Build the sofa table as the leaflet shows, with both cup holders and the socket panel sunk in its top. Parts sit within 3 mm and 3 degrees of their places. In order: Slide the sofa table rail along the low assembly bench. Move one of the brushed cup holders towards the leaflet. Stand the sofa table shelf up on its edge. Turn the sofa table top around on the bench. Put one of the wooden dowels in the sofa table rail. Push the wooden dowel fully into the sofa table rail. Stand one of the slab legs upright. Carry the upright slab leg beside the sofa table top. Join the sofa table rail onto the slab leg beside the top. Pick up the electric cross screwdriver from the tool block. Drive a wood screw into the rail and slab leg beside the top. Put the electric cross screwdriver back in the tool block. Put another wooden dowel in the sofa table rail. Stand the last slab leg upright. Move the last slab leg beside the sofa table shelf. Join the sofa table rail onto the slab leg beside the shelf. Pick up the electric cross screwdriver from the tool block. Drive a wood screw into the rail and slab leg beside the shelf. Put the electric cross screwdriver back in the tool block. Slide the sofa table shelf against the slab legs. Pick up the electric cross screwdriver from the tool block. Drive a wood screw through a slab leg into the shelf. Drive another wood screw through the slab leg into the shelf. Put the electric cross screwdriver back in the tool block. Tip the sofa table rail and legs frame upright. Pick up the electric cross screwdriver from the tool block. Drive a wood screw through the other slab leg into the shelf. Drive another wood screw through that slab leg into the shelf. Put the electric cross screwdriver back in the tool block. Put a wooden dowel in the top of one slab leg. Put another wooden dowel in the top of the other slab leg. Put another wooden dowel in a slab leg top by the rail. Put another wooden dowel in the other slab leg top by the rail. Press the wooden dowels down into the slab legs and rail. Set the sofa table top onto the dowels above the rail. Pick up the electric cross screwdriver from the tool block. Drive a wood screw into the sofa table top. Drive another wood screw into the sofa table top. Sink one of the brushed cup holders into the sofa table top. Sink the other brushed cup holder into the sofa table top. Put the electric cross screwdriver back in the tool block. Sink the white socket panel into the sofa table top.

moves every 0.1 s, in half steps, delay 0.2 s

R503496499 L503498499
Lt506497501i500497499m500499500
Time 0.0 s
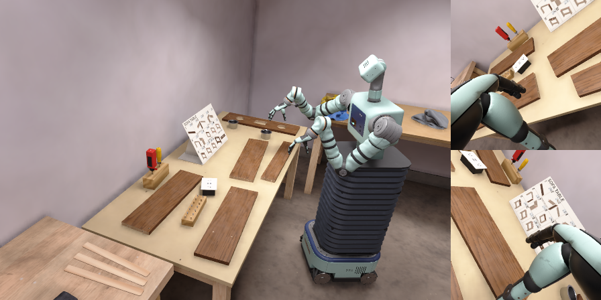C528 R591693730500600500400500497081t513490603i518589604m503590605e659696765 L604699629500600500600500503081t513510603i518411604m503411605e667715616

Lt531478501i501492497m500492499
Lt548452489i503480488m500478494
Lt542431472i504474481m500472489
Lt509426461i504477481m500475486
Lt488447469i502486487m500482487
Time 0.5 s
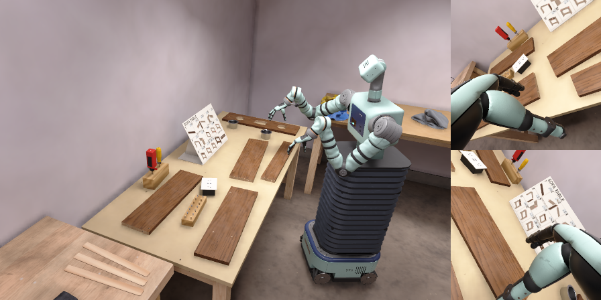C528 R591693730500600500400500497081t513490603i518589604m503590605e659695765 L604699629500600500600500503077t543491604i519403601m503401604e667715616

Li501495495m500492493
Lt489490495i501498498m500500499
Lt494501504i501505505m500527516
Lt492509511i502514511m501571509
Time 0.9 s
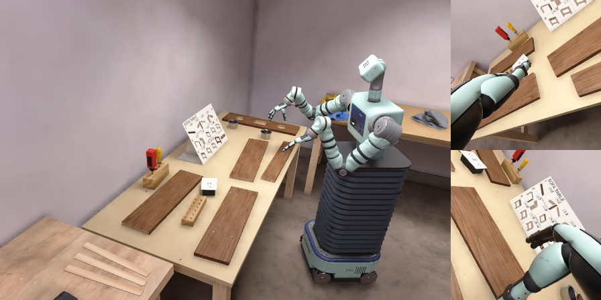C528 R591693730500600500400500497081t513490603i518589604m503590605e659695765 L604699629500600500600500503028t554418565i522383586m503373588e667715616

Lt486514513i502520514m501587473
Lt482513509i502513509m501560450
Lt485510505i500510505
Lt492506502i500508503
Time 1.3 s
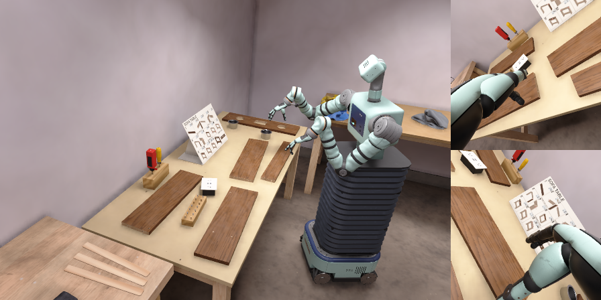C528 R591693730500600500400500497081t513490603i518589604m503590605e659695765 L604699629500600500600500503000t542424575i524396596m504445599e667715616

Lt498502500m500500494
Lt500502500i500502501m500500496
Rt506503501i500503499m500501500 Lt500502500
Rt531522501i501508497m500508499 Lt500502500
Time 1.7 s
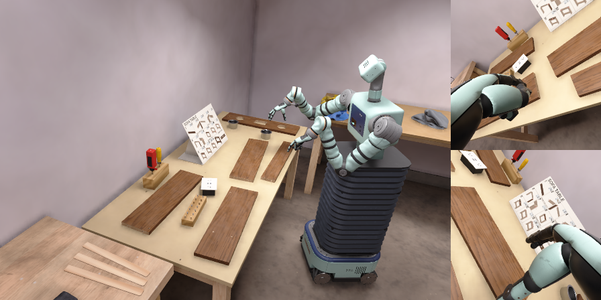C528 R591693730500600500400500497081t513490603i518589604m503590605e659695765 L604699629500600500600500503000t528433579i524407602m505467556e667715616

Rt548548489i503521488m500521494 Lt499501500
Rt542569472i504526481m500528489
Rt509574460i504522481m500525486
Rt487554468i502512488m500518487
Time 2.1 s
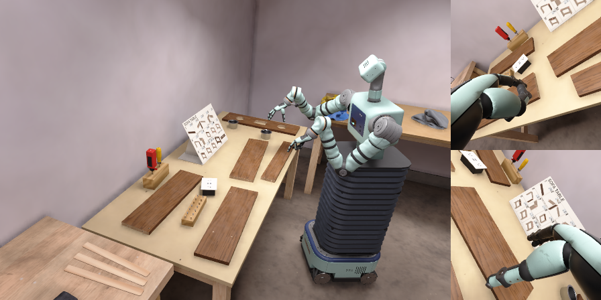C528 R591693730500600500400500497077t543509604i519598600m503599604e659695765 L604699629500600500600500503000t528434579i524407602m505466554e667715616

Rt485527484i501504496m500508493
Rt492509494i501502498m500501499
Rt496497506i501495504m500474515
Rt491491512i502487510m501428510
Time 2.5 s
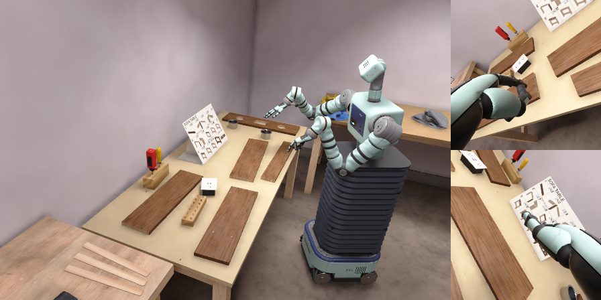C528 R591693730500600500400500497029t556580566i522617586m503626589e659695765 L604699629500600500600500503000t527434579i524407602m505467554e667715616

Rt484486514i502480514m501413474
Rt480486509m501439452
Rt485491503
Ri500493503
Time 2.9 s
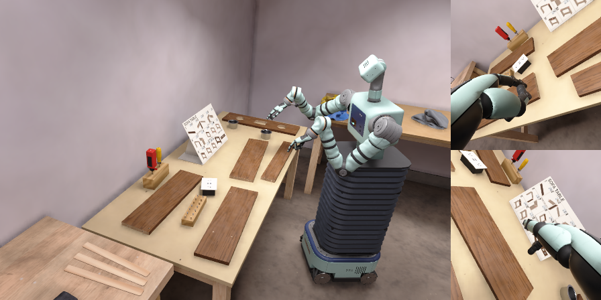C528 R591693730500600500400500497000t543576576i524605595m504555598e659695765 L604699629500600500600500503000t527434579i524407602m505467554e667715616

Rt498498500m500500494
Rt499498501m500501496
Le495500490
Rt500499500m500500498 Le490500478
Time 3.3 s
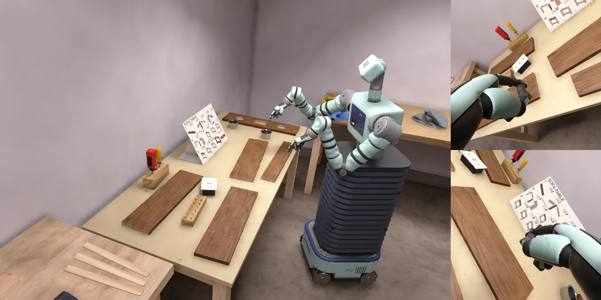C528 R591693730500600500400500497000t528567579i525593601m504533557e659695765 L604699629500600500600500503000t527434579i524407602m505467554e667715616

Le489500475
hold
hold
L503496499
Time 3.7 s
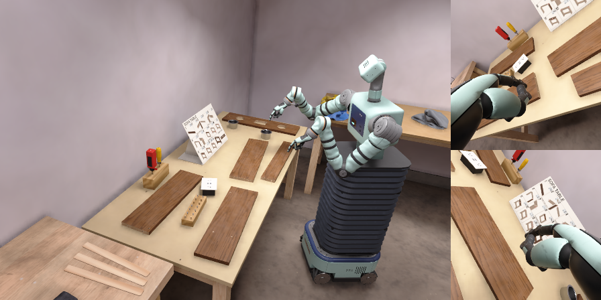C528 R591693730500600500400500497000t528566579i525593602m504534554e659695765 L604699629500600500600500503000t527434579i524407602m505467554e665715613

hold
hold
B500500499
B500501492
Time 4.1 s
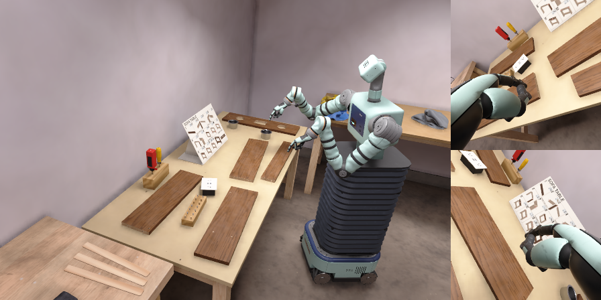C528 R591693730500600500400500497000t528566579i525593602m504534553e659695765 L604699629500600500600500503000t527434579i524407602m505467554e665715613

B501503478
B502505462
B502507449
B502509440
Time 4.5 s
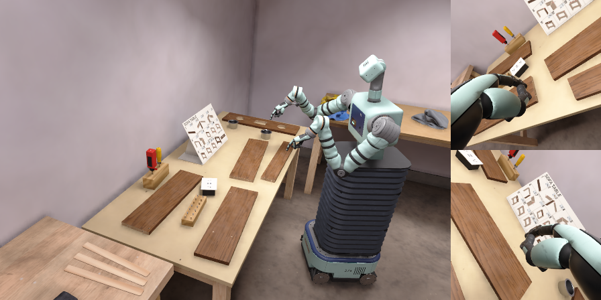C528 R594693735500600500400500502000t528566579i525593602m504534553e662695767 L603699634500600500600500498000t527434579i524407602m505467554e664715614

B502509434
B502509432
B503509434
B503508440
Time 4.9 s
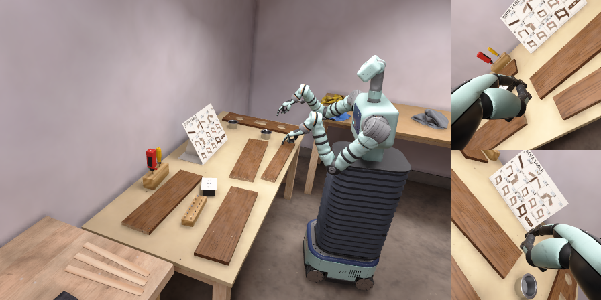C528 R609693752500600500402500521000t528566579i525593602m504534553e682695770 L599699651500600500598500479000t527434579i524407602m505467554e655715620

B502507450
B501505464
B500503479
hold
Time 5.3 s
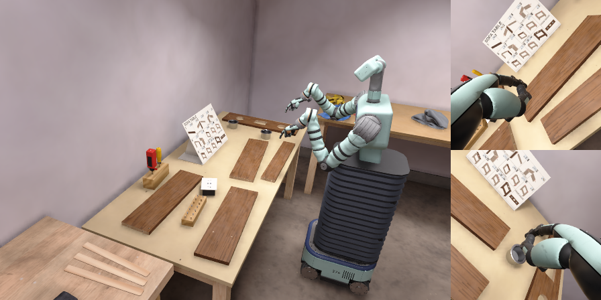C528 R626693765500600499407500537000t528566579i525593602m504534553e701696771 L598699667500600500593500463000t527434579i524407602m505467554e648715628

hold
hold
R502506501499500502500 L496506492502500501500 B500500500
R508518502497500501500 L494516486504500499500e474508445
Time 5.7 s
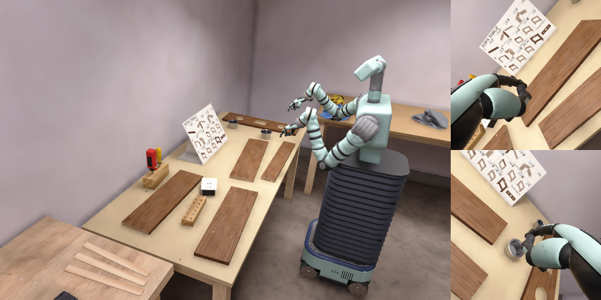C528 R628693767500600500408500540000t528566579i525593602m504534553e706695770 L599699670500600500592500460000t527434579i524407602m505467554e647715629

R511530504495500503500 L490528474507500498500e454508403
R517546507494500504500 L484542465509502499500e446502367
R519562512491500508500 L478558457511502497500e468498357
R522574518491500510500 L474568450514500496500e501500368
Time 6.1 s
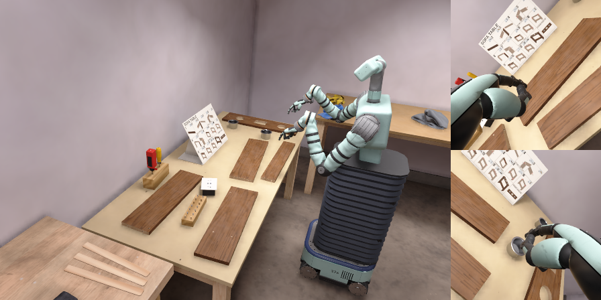C528 R630699768498600497408500540000t528566579i525593602m504534553e709699768 L597705666500600503592501460000t527434579i524407602m505467554e641717617

R527584519491500508500 L472574445516500497500e526502382
R527586519489502509500 L470576444516502497500e541500400
R527586521489502509500 L470576444515502499500e547498414
R527586521489500509500 L470578444517502499500
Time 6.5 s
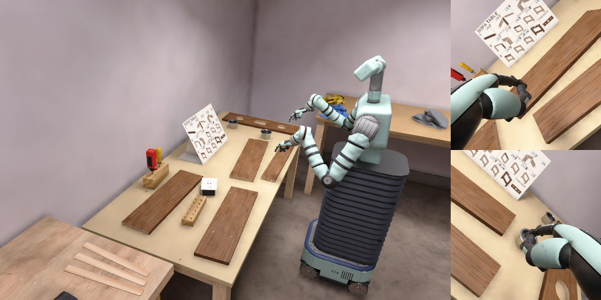C528 R635717772492599489408497540000t528566579i525593602m504534553e720710757 L591721656503599513592502460000t527434579i524408602m505467554e640717589

R525586521489500509500 L469578446515500499500
R523580520491500508500 L470574448515500499500
R522568518491500508500 L477562455513500498500
R517554512494502506500 L481548462511500499500
